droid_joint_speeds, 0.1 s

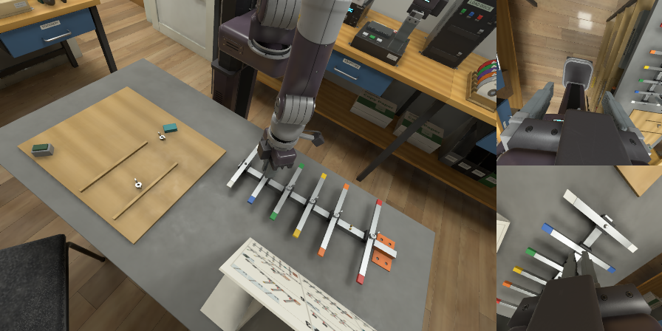R joints 53 18 44 104 3 13 74, 247 -431 78, 2 0 -100, -76 65 -1, 13. L joints -29 11 -2 116 0 55 29, 349 25 322, 0 0 -100, 0 -100 0, 94. Torso joints 801. Base. Camera 323 -799 593, -20 54 -81, 82 55 16

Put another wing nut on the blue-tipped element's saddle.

[0.76, -0.14, 0.06, 0.23, 0.00, -0.13, -0.08, 0.87, 0.00, 0.00, 0.00, 0.00, 0.00, 0.00, 0.00, 0.00, 0.000, 0.000, 0.000, 0.00]
